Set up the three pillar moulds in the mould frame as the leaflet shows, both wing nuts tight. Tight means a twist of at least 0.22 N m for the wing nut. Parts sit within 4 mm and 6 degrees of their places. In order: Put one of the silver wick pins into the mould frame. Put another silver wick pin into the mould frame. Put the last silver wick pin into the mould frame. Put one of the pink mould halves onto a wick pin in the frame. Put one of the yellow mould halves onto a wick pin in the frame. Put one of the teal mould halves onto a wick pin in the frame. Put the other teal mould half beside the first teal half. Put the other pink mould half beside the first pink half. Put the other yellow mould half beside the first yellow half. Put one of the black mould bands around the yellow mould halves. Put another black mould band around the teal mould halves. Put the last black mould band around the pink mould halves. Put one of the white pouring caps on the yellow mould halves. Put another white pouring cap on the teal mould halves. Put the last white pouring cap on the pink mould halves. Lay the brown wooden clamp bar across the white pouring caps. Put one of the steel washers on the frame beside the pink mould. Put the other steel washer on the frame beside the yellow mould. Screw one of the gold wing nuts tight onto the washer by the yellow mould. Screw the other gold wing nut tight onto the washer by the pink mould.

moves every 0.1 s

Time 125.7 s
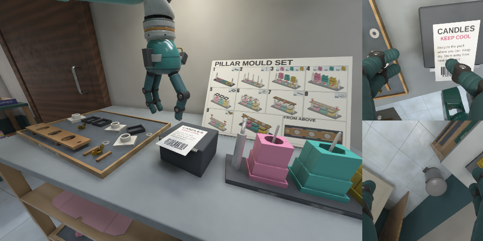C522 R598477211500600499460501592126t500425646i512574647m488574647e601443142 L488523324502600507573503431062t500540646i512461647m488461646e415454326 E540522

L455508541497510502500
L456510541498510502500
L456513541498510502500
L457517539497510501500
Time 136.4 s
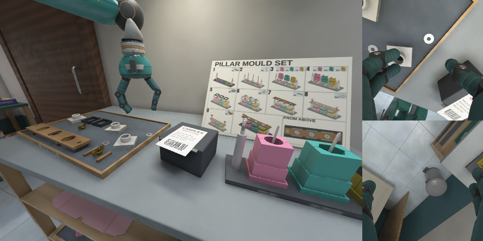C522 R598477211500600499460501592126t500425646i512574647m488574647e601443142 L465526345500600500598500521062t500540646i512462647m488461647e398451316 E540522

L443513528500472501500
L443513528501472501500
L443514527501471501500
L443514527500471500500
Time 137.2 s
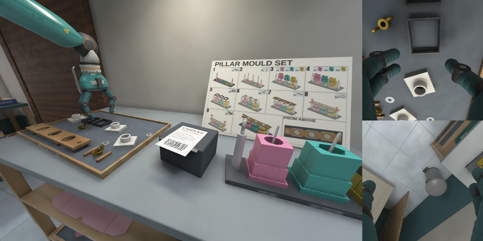C522 R598477211500600499460501592126t500425646i512574647m488574647e601443142 L417538369500600499549500587062t500540646i512462647m488461647e388450308 E540522

L484509507501492501500
L494505503500497500500
L499502501
hold
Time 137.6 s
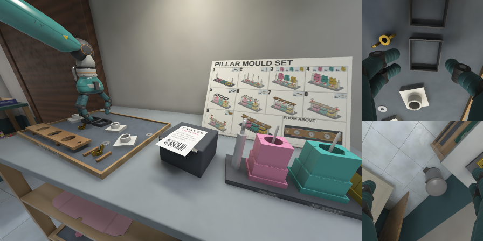C522 R598477211500600499460501592126t500425646i512574647m488574647e601443142 L413541371500600500543500590062t500540646i512462647m488461647e388451309 E540522

hold
L502508501
L503516502
L502519502
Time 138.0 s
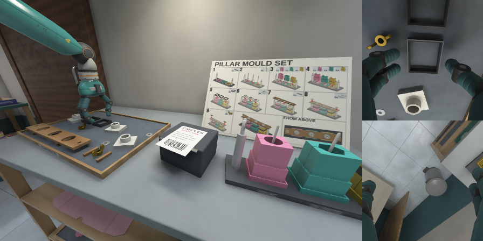C522 R598477211500600499460501592126t500425646i512574647m488574647e601443142 L414545371500600500543500590062t500540646i512462647m488461647e389452310 E540522

L501516501
L500510500
hold
hold
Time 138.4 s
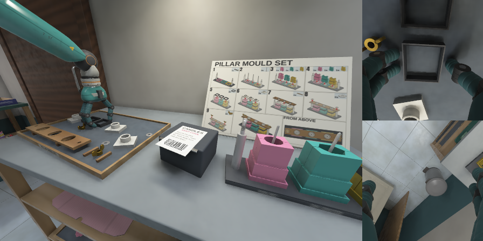C522 R598477211500600499460501592126t500425646i512574647m488574647e601443142 L414549372500600500543500590062t500540646i512461647m488461647e391454312 E540522

hold
L500501499501501500500t500492500i500508500m500508500
Lt500488500i500512500m500512500
Lt500488500i500512500m500512500
hold
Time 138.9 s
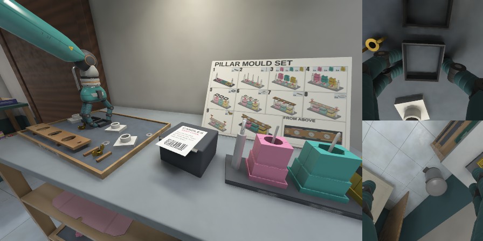C522 R598477211500600499460501592126t500425646i512574647m488574647e601443142 L414549372500600500544500590049t500533646i512467647m488467647e390454311 E540522

Lt500497499i500502499m500502499
L501501500t500493498i500505499m500504499
L503494498t500491497i500507498m500506498
L507484495
L520477485t500490498i500508499m500508499
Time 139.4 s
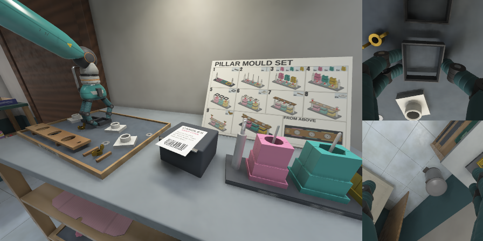C522 R598477211500600499460501592126t500425646i512574647m488574647e601443142 L416546370500600501544500590049t500533645i512467647m488467647e389452310 E540522

L534475473500499500500
L542477466
L547479463499499500500
L549482461
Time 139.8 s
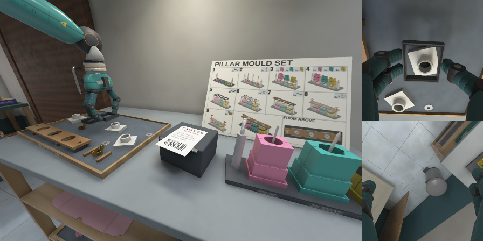C522 R598477211500600499460501592126t500425646i512574647m488574647e601443142 L433536356499600501543500590048t500533645i512467647m488467647e387447306 E540522

L550484460500499499500
L550485460
L551485461499499500500
L551486463e519506520
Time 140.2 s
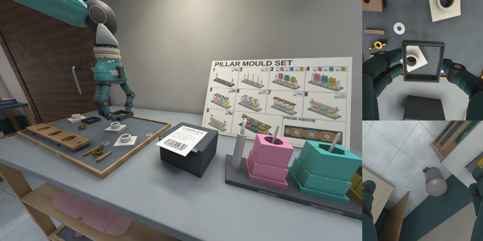C522 R598477211500600499460501592126t500425646i512574647m488574647e601443142 L454529338499600502542499591048t500533645i512467647m488467647e390448309 E540522

L553486465499499499500e526506524
L554485466499498499500e534507527
L554486467e542506529
L556485469
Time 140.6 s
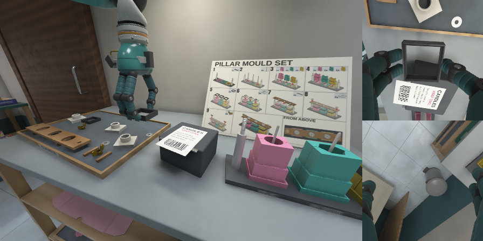C522 R598477211500600499460501592126t500425646i512574647m488574647e601443142 L478522323500600501540499592048t500533645i512467647m488467647e404451320 E540522

L557485471499499500500
L558486473
L559485475
L559485477500499499500e565497509
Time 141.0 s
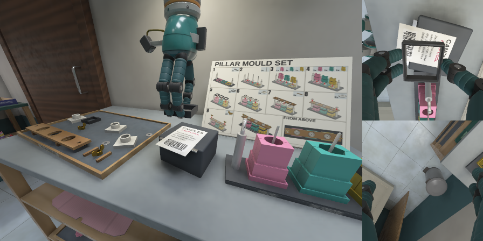C522 R598477211500600499460501592126t500425646i512574647m488574647e601443142 L503515310499600501539500592048t500533645i512467647m488467647e431453329 E540522

L560485479e565495502
L561486481500499500500e565496497
L561487482e563496491
L561492482500499500500
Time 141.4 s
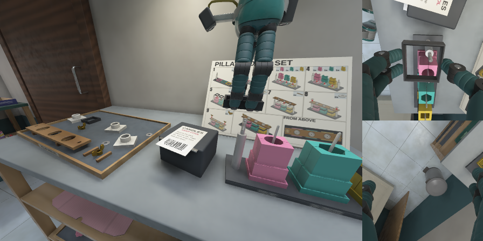C522 R598477211500600499460501592126t500425646i512574647m488574647e601443142 L529509301499600500538500593048t500533645i512467647m488467647e461451328 E540522

L562494483500499499500
L560503483500499499500
L556512484
L544524488
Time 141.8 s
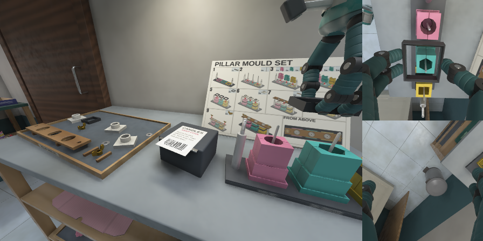C522 R598477211500600499460501592126t500425646i512574647m488574647e601443142 L556510293499600500536500593048t500533645i512467647m488467647e486453317 E540522

L530534493
L515535497500499499500
L505530499
L501518500
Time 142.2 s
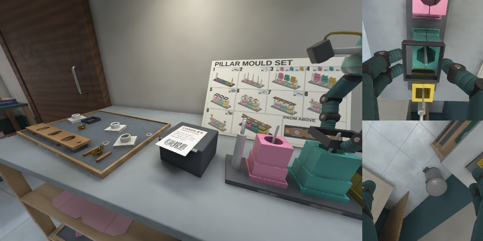C522 R598477211500600499460501592126t500425646i512574647m488574647e601443142 L564524291499600500535500594048t500533645i512467647m488467647e494461313 E540522

L500506500
hold
L499500501500500499500
hold
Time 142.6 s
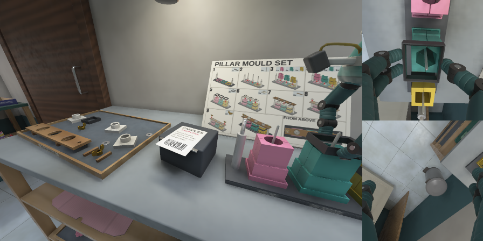C522 R598477211500600499460501592126t500425646i512574647m488574647e601443142 L564525291500600500536500593048t500533645i512467647m488467647e493461314 E540522

L500500500
hold
L500500502501500501500
L500500504
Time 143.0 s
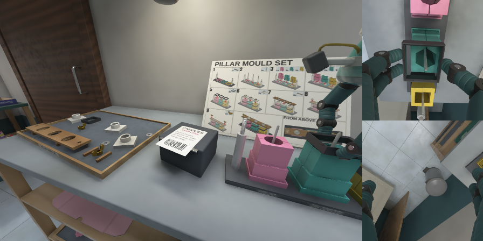C522 R598477211500600499460501592126t500425646i512574647m488574647e601443142 L564525291500600501536499593048t500533645i512467647m488467647e494461313 E540522

L500500503500499501500
L500500502500499501500
L500501501
L500503501
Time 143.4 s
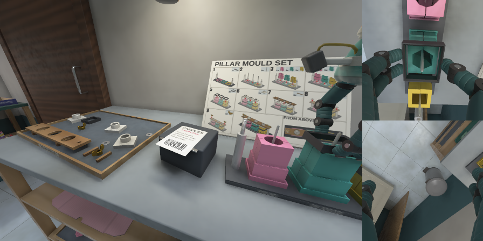C522 R598477211500600499460501592126t500425646i512574647m488574647e601443142 L564525292498600501535499594048t500533645i512467647m488467647e494461313 E540522

L500508501
L500514500
L500519500
L499522500
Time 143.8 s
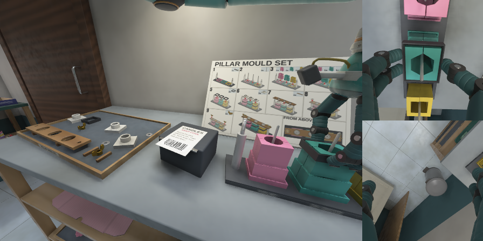C522 R598477211500600499460501592126t500425646i512574647m488574647e601443142 L564531292498600501535500594049t500533645i512467647m488467647e494464313 E540522

L500519500
L500515500
L499509500
hold
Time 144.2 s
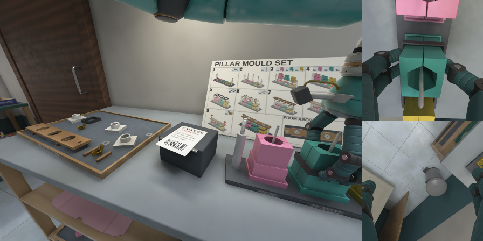C522 R598477211500600499460501592126t500425646i512574647m488574647e601443142 L564538292498600501535500594049t500533645i512467647m488467647e495468313 E540522

hold
Lt500493499i500506499m500506499
L500499500t500498500i500502500m500502500
Lt500501500i500499500m500499500
Lt500502500i500498500m500498500
Lt500503500i500496500m500496500
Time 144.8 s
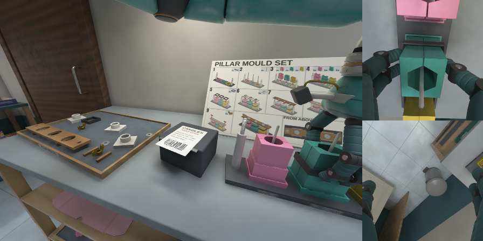C522 R598477211500600499460501592126t500425646i512574647m488574647e601443142 L564537292498600501535500594052t500535646i512466647m488466647e495468313 E540522

Lt500504500i500495500m500495500
L500499500t500505500i500495500
L500496500
L500486500
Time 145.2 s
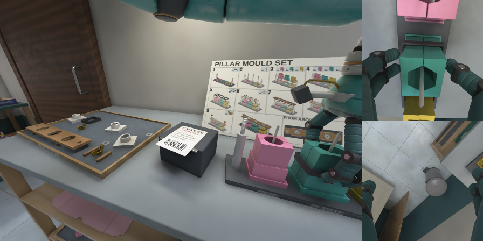C522 R598477211500600499460501592126t500425646i512574647m488574647e601443142 L564537292498600501535499594061t500539646i512461647m488462647e494468313 E540522

L500475501
L496465503
L490459505
L477463512
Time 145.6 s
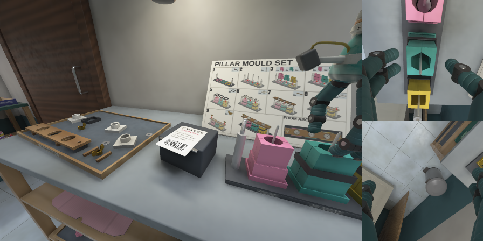C522 R598477211500600499460501592126t500425646i512574647m488574647e601443142 L562522293499600501535499594062t500540646i512461647m488461647e492460315 E540522

L464471519
L453482524499501500500
L447490527
L444498528500501501500
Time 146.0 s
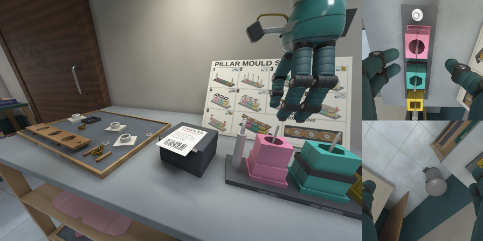C522 R598477211500600499460501592126t500425646i512574647m488574647e601443142 L543513303499600501536500593062t500540646i512461647m488461647e472454325 E540522

L444502528e443495515
L445505528500501501500
L445507528
L445509528
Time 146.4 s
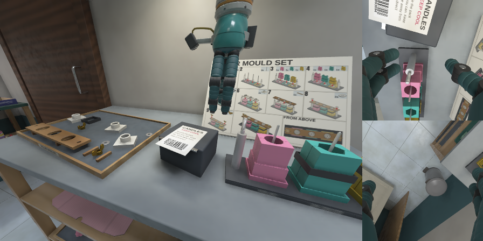C522 R598477211500600499460500592126t500425646i512574647m488574647e601443142 L518515316499600501537499593062t500540646i512461647m488461647e446453331 E540522

L445510528500501500500
L445510527
L445510528
L445510528500501501500
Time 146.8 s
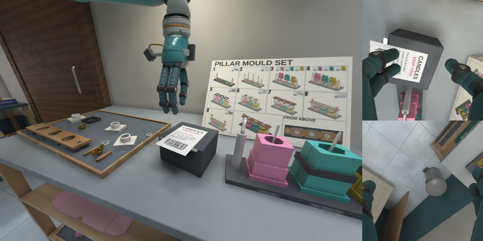C522 R598477211500600499460500592126t500425646i512574647m488574647e601443142 L494520329499600501538499593062t500540646i512461647m488461647e420454328 E540522

L445510528
L445511527500501500500
L445511528
L445510528
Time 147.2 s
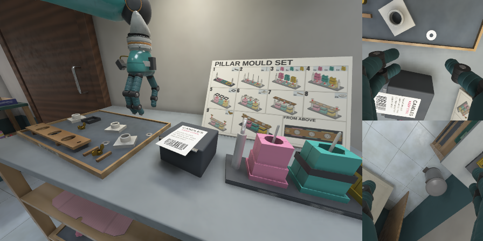C522 R598477211500600499460501592126t500425646i512574647m488574647e601443142 L470524342499600501539500592062t500540646i512461647m488461647e401452318 E540522

L445510528500501500500
L445510528
L445510527
L445510527500501501500
